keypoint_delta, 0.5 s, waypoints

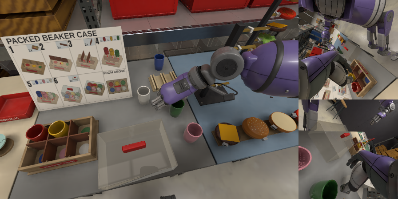R 62 384 269, -18 91 37, -90 0 -43, 63, tips 15 8 124, 24 86 125, 6 85 125, -10 40 66. L -396 241 12, -9 92 37, -99 -4 -12, 13, tips 15 -33 124, 23 -60 125, 6 -61 125, -10 -40 66. Base. Head -10 54. Camera 499, 0 81 59, 100 0 0

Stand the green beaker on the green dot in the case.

R547506513517502495504503503t500500500i500500500m500500500r500500500 L500500500495500499504500501t500500500i500500500m500500500r500499499 B500500500
